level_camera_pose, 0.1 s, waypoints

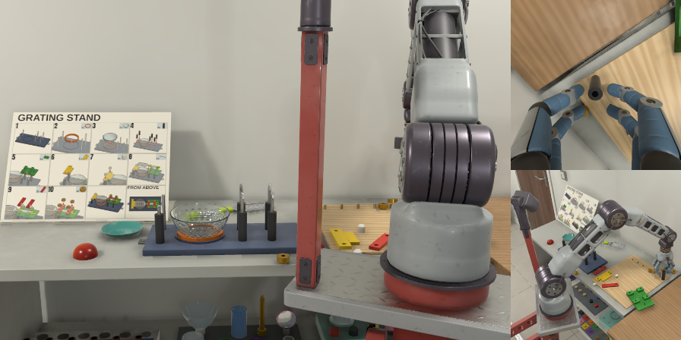R 430 374 1440, 0 100 0, -46 0 -89, 33, tips 19 -24 147, 18 25 146, -18 24 146, -18 -24 146. Base. Camera 1281, 0 22 97, 100 0 0
R608594610500600500454500411033t500500500i500500500m500500500r500500500 B500500500

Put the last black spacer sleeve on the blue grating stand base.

R608594610500600500454500411018t500509500i500490500m500490500r500510500 B500500501
